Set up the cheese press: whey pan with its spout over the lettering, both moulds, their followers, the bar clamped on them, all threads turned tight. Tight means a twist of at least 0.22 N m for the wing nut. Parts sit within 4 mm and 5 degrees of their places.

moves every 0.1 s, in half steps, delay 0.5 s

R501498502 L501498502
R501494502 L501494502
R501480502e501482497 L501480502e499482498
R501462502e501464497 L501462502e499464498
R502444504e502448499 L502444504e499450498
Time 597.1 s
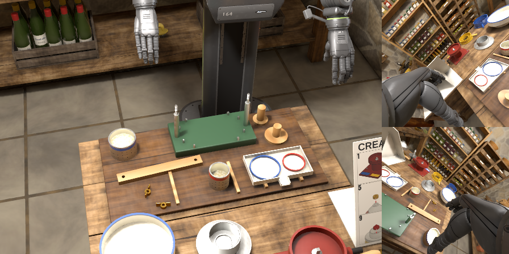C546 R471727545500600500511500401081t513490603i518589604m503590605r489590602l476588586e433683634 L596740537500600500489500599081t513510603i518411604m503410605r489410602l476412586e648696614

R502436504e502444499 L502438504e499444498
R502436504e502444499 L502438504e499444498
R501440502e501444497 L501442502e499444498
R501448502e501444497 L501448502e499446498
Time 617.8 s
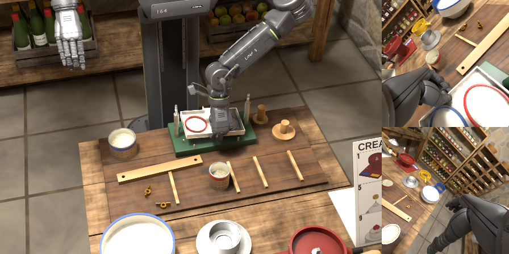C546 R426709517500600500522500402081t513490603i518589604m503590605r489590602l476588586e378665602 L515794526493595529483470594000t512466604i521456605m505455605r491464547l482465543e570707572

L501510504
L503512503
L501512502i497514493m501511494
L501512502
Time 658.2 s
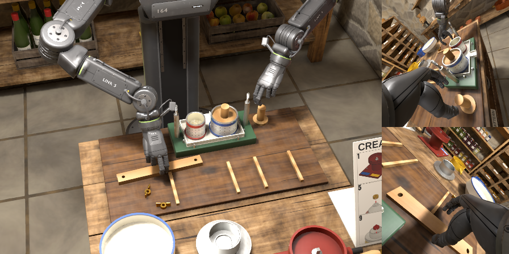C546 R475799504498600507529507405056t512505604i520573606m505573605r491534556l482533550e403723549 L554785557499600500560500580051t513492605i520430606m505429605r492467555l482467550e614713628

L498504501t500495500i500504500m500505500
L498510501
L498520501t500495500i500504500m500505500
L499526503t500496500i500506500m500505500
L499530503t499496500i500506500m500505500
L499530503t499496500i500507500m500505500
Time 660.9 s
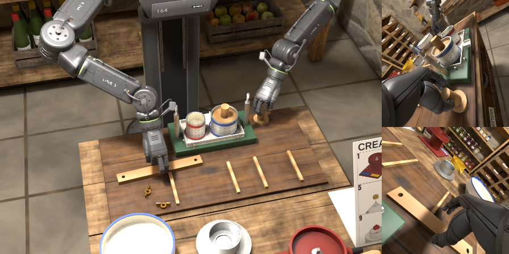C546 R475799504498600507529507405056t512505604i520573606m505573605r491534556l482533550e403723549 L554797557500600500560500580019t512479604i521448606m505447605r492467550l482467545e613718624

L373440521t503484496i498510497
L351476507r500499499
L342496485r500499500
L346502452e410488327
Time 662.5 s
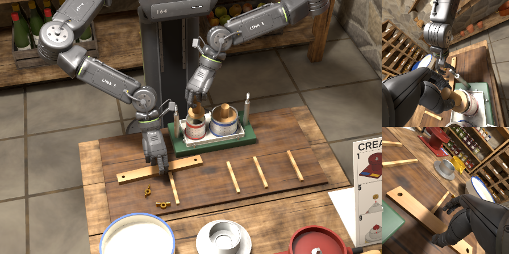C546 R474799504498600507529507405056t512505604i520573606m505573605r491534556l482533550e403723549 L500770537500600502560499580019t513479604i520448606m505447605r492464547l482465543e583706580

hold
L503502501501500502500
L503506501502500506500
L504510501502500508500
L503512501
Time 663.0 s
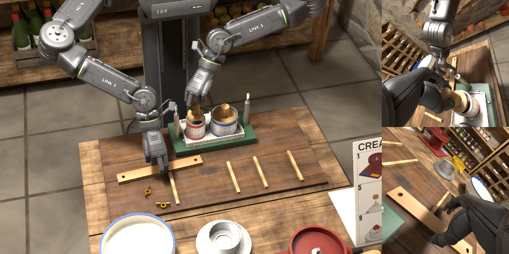C546 R474799504498600507529507405056t512505604i520573606m505573605r491534556l482533550e403723549 L500771536500600501560500580019t513479604i520448606m505447605r492464547l482465543e583707580

L503512501
L501512502
L501512502
L501514502
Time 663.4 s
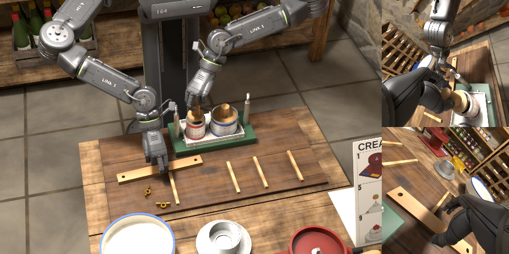C546 R474799504498600507529507405056t512505604i520573606m505573605r491534556l482533550e403723549 L500772536498600501560500580019t513479604i520448606m505447605r492464547l482465543e584707580

L501514502
L501512502
L499512503
L499512503
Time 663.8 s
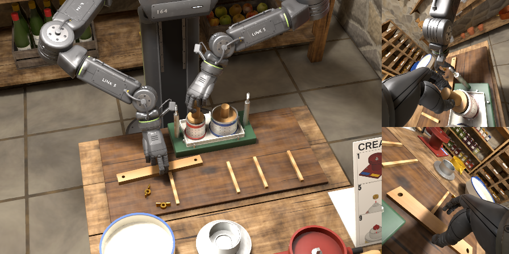C546 R474799504498600507529507405056t512505604i520573606m505573605r491534556l482533550e403723549 L501774536496600502560501580019t513479604i520448606m505447605r492464547l482465543e584709580

L501512502
L501514502
L501514502
L501514502
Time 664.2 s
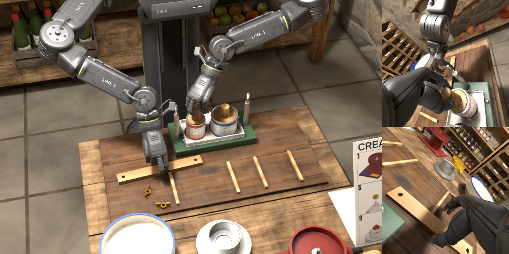C546 R474799504498600507529507405056t512505604i520573606m505573605r491534556l482533550e403723549 L501776536496600502560501580019t513479604i520448606m505447605r492464547l482465543e584711580

L501512502
L501512502
L499510504
hold
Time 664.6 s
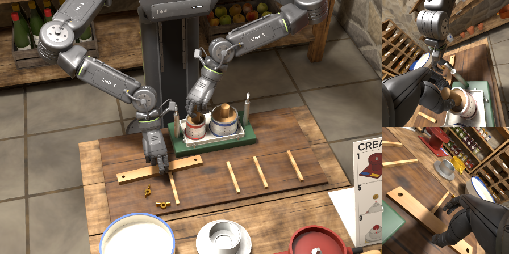C546 R474799504498600507529507405056t512505604i520573606m505573605r491534556l482533550e403723549 L501779536496600502560501580019t513479604i520448606m505447605r492464547l482465543e584713580

L501502502
L501500502
hold
hold
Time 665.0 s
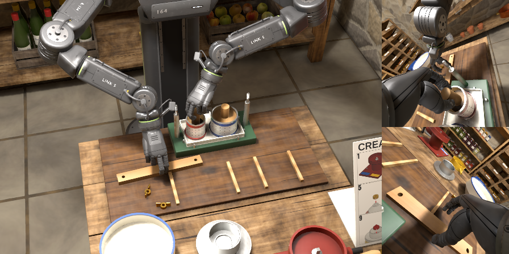C546 R474799504498600507529507405056t512505604i520573606m505573605r491534556l482533550e403723549 L501781536496600502560501580019t513479604i520448606m505447605r492464547l482465543e584714580

R501506502t500505500i500496500m500495500 Lt501492499i499505499m500503499
R501516502 L501498502t500501500i500501500m500501500
R499530503t500505500i500496500m500495500 Li500499500m500499500
R499538503t500505500i500495500m500495500e512518498 Lt500501500i500498500m500498500
R499536503t500504500m500495500e512518498 Lt500501500i500497500m500497500
R499530503t500504500i500495500m500495500e513510496 Lt500502500i500497500m500497500
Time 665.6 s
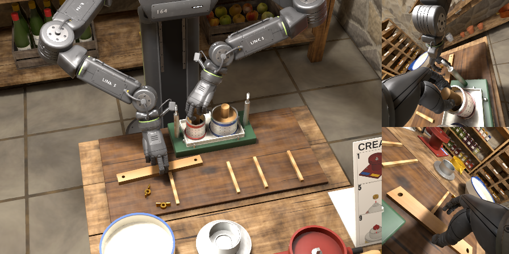C546 R474799504498600507529507405055t512505604i520573606m505573605r491534556l482533550e403723549 L500782536496600502560501580019t513479604i520448606m505447605r492464547l482465543e584715580

R499520503500502500500t500504500i500495500m500495500e510508497 Lt500507500i500489499m500492500r500500501l500502502
Rt500504500i500494500m500495500e506506498 Lt500509500i499487499m500489500r500502505l500501502
Rt500504500i500494500m500495500 Lt500506500i499490499l500502505
Rt500504500i500494500m500495500 Lt500502500i499496500r500501503l500500503
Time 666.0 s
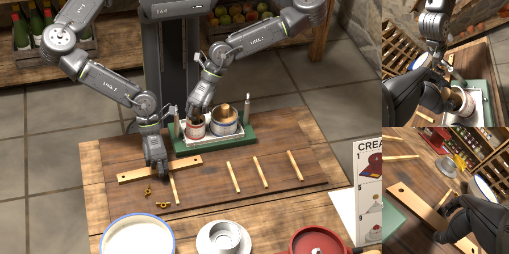C546 R474804504498600507529507405042t513512604i520567606m505566605r491534556l482533550e404726549 L501781536496600502560501580023t512481605i521446606m505445605r492464547l482465543e584715580

Rt500499500i500494500m501500500 Lr500500502l500500502
Rt500504499i500497499m500498499 Lr500500502l501500501
Rt501514497i499495498m500495498r500500498l501500498 Ll501500501
Rt502522494i499492497m499491496 Lr500500502l500500501
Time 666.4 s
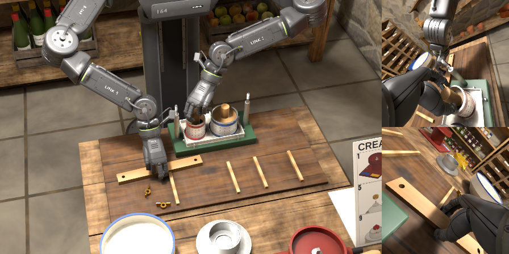C546 R474808504498600507529507404032t513516605i520561606m505560605r491534556l482533550e405727549 L501781536496600502560501580041t512488605i520434605m505435605r492466550l482466545e584715580

Rt502522494i499490497m499490496r500500497l501500498 Ll500500501
Ri499489497l501500498 Ll500500501
R501486502m500490497r500500498 L501488502r500500501
R501468502r500500498l500500498 L501472502
R501438504r500500498l500500498 L513448507500496500500e507460508
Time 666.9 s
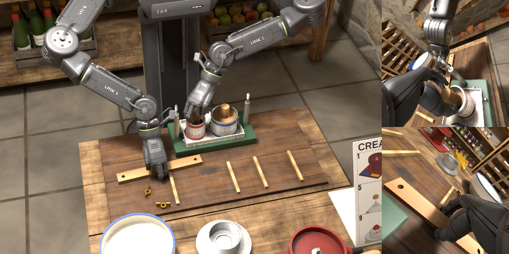C546 R474808504498600507528507404029t513517604i520558605m505558605r491534555l482533550e405727549 L501781536496600502560501580044t512489605i520432606m505432605r492466554l482467548e584715580

R504406507 L534428514499492498500
R517380515r500500498l500500498e487438500 L566424523499486498500
R535366531501502502500e502430493 L599436534499480498500
R558372551e520436490 L624452540499476498500
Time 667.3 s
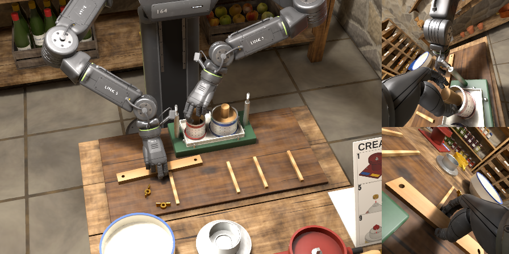C546 R474807504498600507529507404027t513518604i520558605m505558605r492534553l483533547e405727549 L501781536496600502560501580044t512489605i520432606m505432605r492466555l482467549e584715580

R577390572501504502500r500501498l500501499e543448482 L638462544501474497500
R592406584e558452477 L642464545501474497500
R600420592500504500500e589424476 L642466545501474497500
R606426597502504499500e610394482 L640466546501474497500
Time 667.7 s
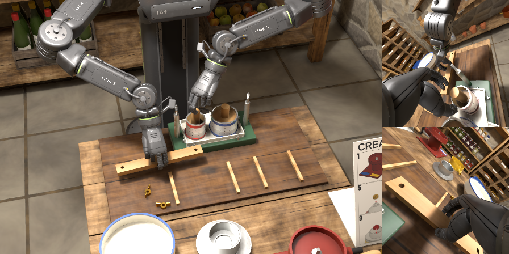C546 R475794504499600507528507404027t513518604i520558605m505558605r492534550l482533545e402721549 L505771538497600501557501582044t512489605i520432606m505432605r492466555l482467549e588707583

R604430597e625374496 L641468548501472497500
R602438596502504499500e629380510 L641466548501472497500
R595454589500504500500e628400520 L641466548501472497500
R575480573500504500500e607434521 L636466545501474496500
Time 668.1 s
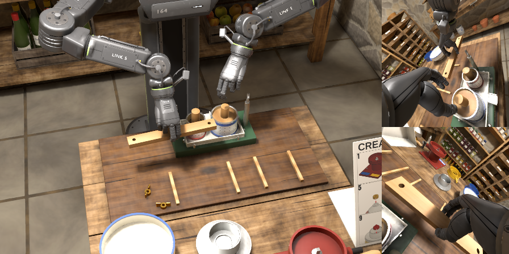C546 R486775514498600507526507404027t513518604i520558605m505558605r492534548l482534544e407711547 L527764544497600500544501590044t512489605i520432606m505432605r492466555l482467549e603703601

R546512546e574476510 L631468542501474496500
R519526521e538502501 L608482535501478497500
R502524508 L575504525501484497500
L540516515
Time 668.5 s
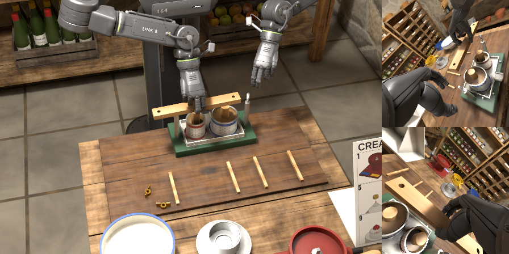C546 R504763530499600507525507403027t513518604i520558605m505558605r492535548l482534544e426692545 L551758551498600500530500595044t512489605i520432606m505432605r492466555l482467549e613705625

L519514509
hold
hold
hold
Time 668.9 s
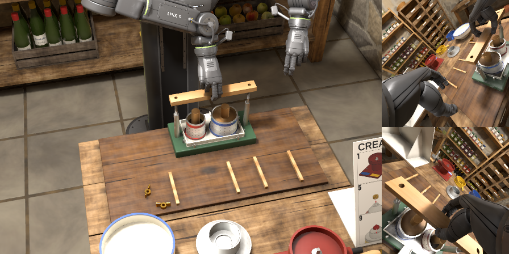C546 R514763539498600507523507403027t513518604i520558605m505558605r492535548l482534544e441685548 L573753558499600500516500599044t512489605i520432606m505432605r492466555l482467549e615711646

hold
hold
hold
R496498501 L496498501
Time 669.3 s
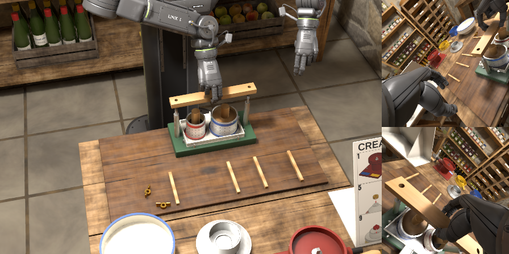C546 R514765539499600507523508403027t513518604i520558605m505558605r492535548l482534544e441686547 L578755560500600500512500599044t512489605i520432606m505432605r492466555l482467549e615713650

R494498502
L494498502
hold
L496498501
R498498501
hold
R498500501
R499502503499502503500
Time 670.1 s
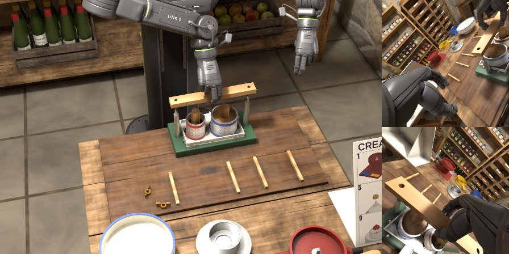C546 R514765539499600507523508403027t513518604i520558605m505558605r492535548l482534544e441686547 L578755560500600500512500599044t512489605i520432606m505432605r492466555l482467549e615713650

R499506503497502503500
R499510503
R499512503
R498512501
R496512501
R496512501
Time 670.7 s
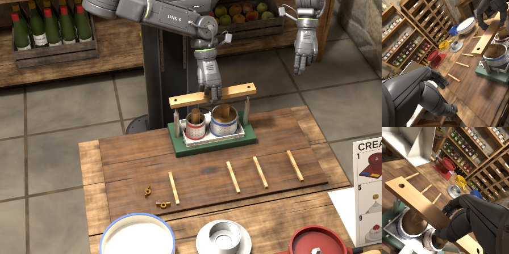C546 R514765539498600507523507403027t513518604i520558605m505558605r492535548l482534544e441686547 L578755560500600500512500599044t512489605i520432606m505432605r492466555l482467549e615713650

R499512503
R499512503
R499512503
R498512501
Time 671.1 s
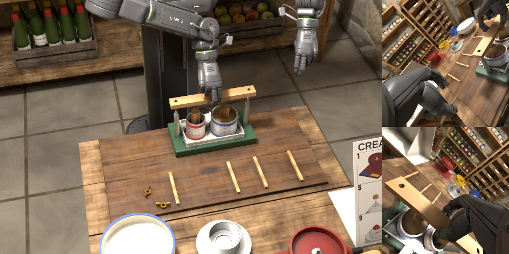C546 R514767539497600506522507403027t513518604i520558605m505558605r492535548l482534544e443687547 L578755560500600500512500599044t512489605i520432606m505432605r492466555l482467549e615713650

R498512501
R496512501
R497512503
R499512503
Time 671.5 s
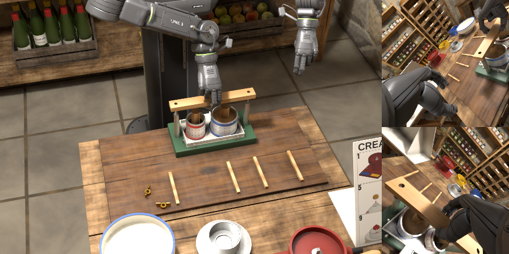C546 R514769539497600506522507403027t513518604i520558605m505558605r492535548l482534544e443688547 L578755560500600500512500599044t512489605i520432606m505432605r492466555l482467549e615713650

R499512503
R498512501
R496512501
R496510501
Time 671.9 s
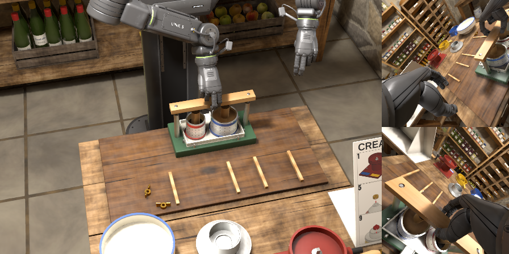C546 R514772539497600506522507403027t513518604i520558605m505558605r492535548l482534544e444690546 L578755560500600500512500599044t512489605i520432606m505432605r492466555l482467549e615713650

R498510501
Re509502501
hold
hold
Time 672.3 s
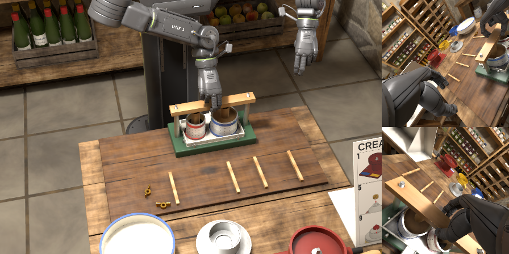C546 R514774539497600506522507403027t513518604i520558605m505558605r492535548l482534544e444692546 L578755560500600500512500599044t512489605i520432606m505432605r492466555l482467549e615713650

hold
Rt501516496i499492498m500492497r500501499l500501499
Rt500505499i499497499m500497499r500501500l500501500
Rt500499500i500501500m500501500r500499500l500500501
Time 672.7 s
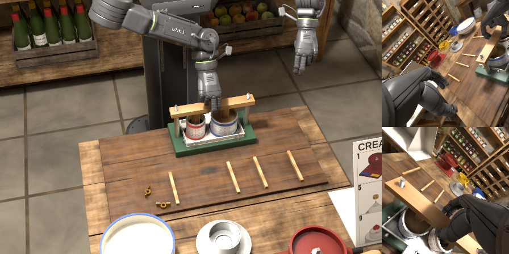C546 R514776539497600506522507403027t513518604i520558605m505558605r492535548l482534544e445693545 L578755560500600500512500599044t512489605i520432606m505432605r492466555l482467549e615713650

Rt500499500r500499500l500499501
Rt500499500i500502500m500502500
R497496503t500498500i500503500m500503500
R497480503500498500500t500495500i500506500m500507500r500500501
R496460499500496500500t500492500i500510500m500510500r500500503l501499503
R488440481498490501500t500494500r500499503l501500503
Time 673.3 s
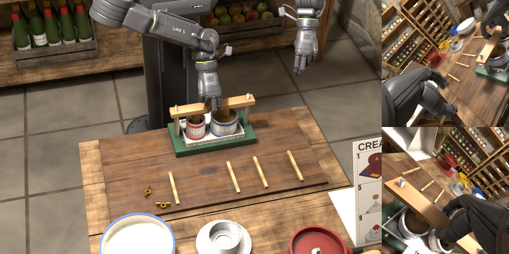C546 R514776539497600506522507403030t513516604i520559605m506559605r492534548l482534544e445692546 L578755560500600500512500599044t512489605i520432606m505432605r492466555l482467549e615713650

R476436457497482499500r500500505l500500502
R461466424497474499500i500502500l500500501e427486502
R448508401497468499500l500500501e421514496
R435540386497464499500r500500502l500500501e418534492
R428556384497462497500l500500501e420550492
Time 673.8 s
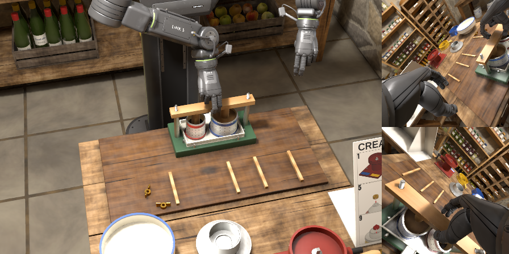C546 R514773539497600506523507403042t512511604i520565605m506566605r492534549l482533545e444691546 L578755560500600500512500599044t512489605i520432606m505432605r492466555l482467549e615713650

R421560389497462497500l500500501e412568494
R414562393497462497500l501500502e415580497
R405564398497462497500e420576504
R400564402495464497500l500500501e431576507
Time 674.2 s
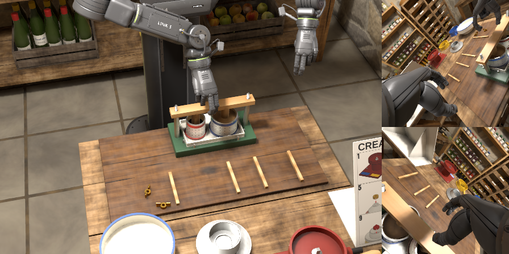C546 R509767529497600505535505407050t512508604i520570605m506570605r492534554l482533547e433688546 L578755560500600500512500599044t512489605i520432606m505432605r492466555l482467549e615713650

R395564407495464497500e442570510
R391562413495464497500e453568511
R391558421497464497500e460576513
R398554429494468495500
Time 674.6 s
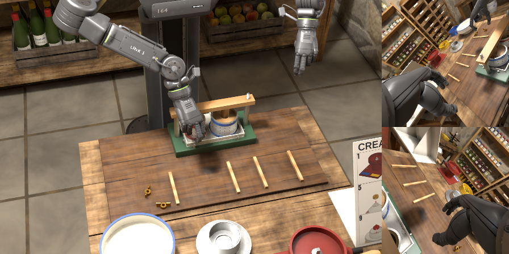C546 R497777509497600503555504417050t512508604i520570605m506570605r492534555l482533549e419698545 L578755560500600500512500599044t512489605i520432606m505432605r492466555l482467549e615713650

R425552450497476497500
R454550473497484499500
R478534490
hold
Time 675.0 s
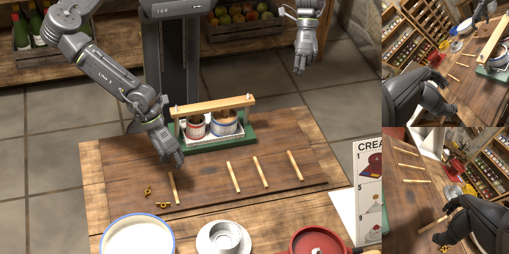C546 R480788493498600502572503430050t512508604i520570605m506570605r492534555l482533550e409710547 L578755560500600500512500599044t512489605i520432606m505432605r492466555l482467549e615713650

R498504501
hold
hold
hold
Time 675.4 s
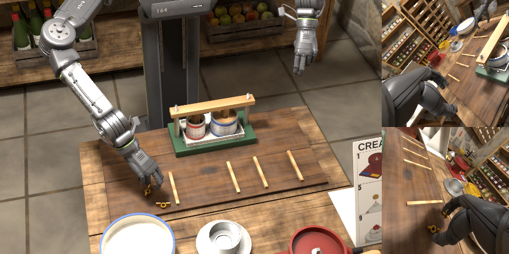C546 R466797483500600501581501442050t512508604i520570605m506570605r492534555l482533550e405722549 L578755560500600500512500599044t512489605i520432606m505432605r492466555l482467549e615713650

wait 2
R501498502
hold
R501498502
hold
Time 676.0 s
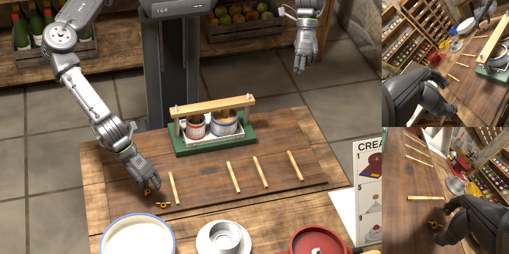C546 R465799483499600500582501443050t512508604i520570605m506570605r492534555l482533550e405724549 L578755560500600500512500599044t512489605i520432606m505432605r492466555l482467549e615713650

hold
Ri499501500
Rt500496501i498506501m499491498
Rt500489501i496512501m498475484
Rt500485499i495514499m499470468
Rt500487498i495511497m501478465
Rm501491478
hold
Rm500500495
hold
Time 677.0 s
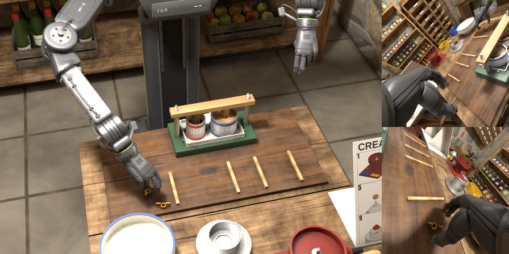C546 R466799483499600500582501443053t512503605i518578606m504558600r492534555l482533550e405724549 L578755560500600500512500599044t512489605i520432606m505432605r492466555l482467549e615713650

Rt500504501i499495500
R499500503
R499502503t500507501i500497500
R499504503t500506501i500501499
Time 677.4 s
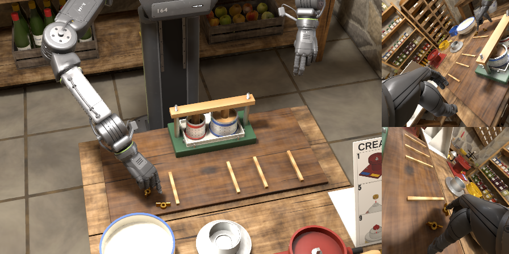C546 R466799483499600500582501443058t512490603i513585605m505536566r492534555l482533550e405724549 L578755560500600500512500599044t512489605i520432606m505432605r492466555l482467549e615713650

R499506503t500505500i500503498
R499506503t500504500i500505499
R499506503499500498500t500503500i500508498
R501508502t500504500
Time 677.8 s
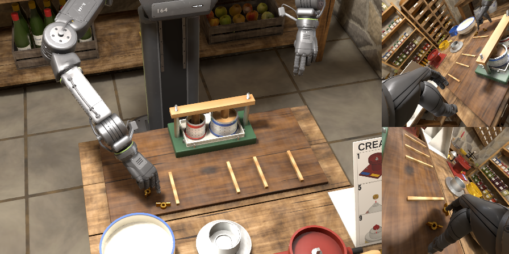C546 R466799483499600500582501443052t512493604i512579607m505537563r492534555l482533550e405724549 L578755560500600500512500599044t512489605i520432606m505432605r492466555l482467549e615713650

R499510503
R499512503t500503500
R499512503t500503500
R499512503t500503500
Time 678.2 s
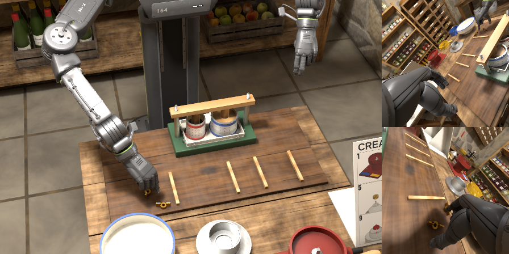C546 R466800483499600500582501443045t513500605i513578607m505537563r492534555l482533550e405725549 L578755560500600500512500599044t512489605i520432606m505432605r492466555l482467549e615713650

R499512503t500503500
R499512503t500503500
R499512503
R501512502t500502500
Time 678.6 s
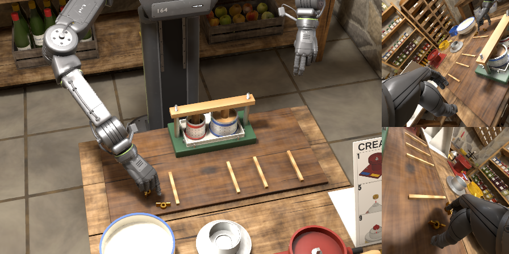C546 R466802483500600500582500443044t513503605i513583606m505537563r492534555l482533550e406726549 L578755560500600500512500599044t512489605i520432606m505432605r492466555l482467549e615713650

R501510502t500502500
R501508502
R499508503
R498506501t500501500
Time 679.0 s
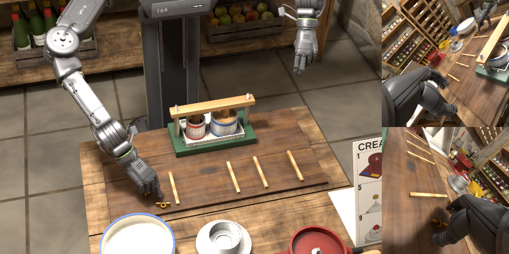C546 R465804483500600500582500443040t513507605i513583606m505537563r492534555l482533550e406728549 L578755560500600500512500599044t512489605i520432606m505432605r492466555l482467549e615713650

R498506501t500501500
R499504503t500497500
R499502503t500501500i500497501m500500499
Rt500499500i500500499
